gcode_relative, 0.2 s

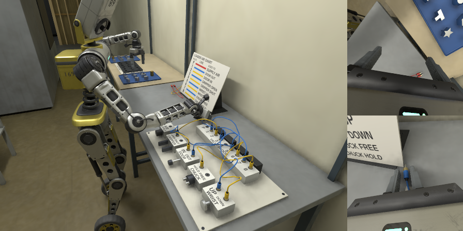R 633 -126 901, 65 48 -59, 59 -80 0, 24. L 260 440 1066, 0 0 -100, 64 77 0, 110. Base. Camera 261 -1129 1491, 15 86 -49, 99 -17 0

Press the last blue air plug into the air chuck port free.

T1 G91 G1 X0.1 Y0.3 Z-6.9
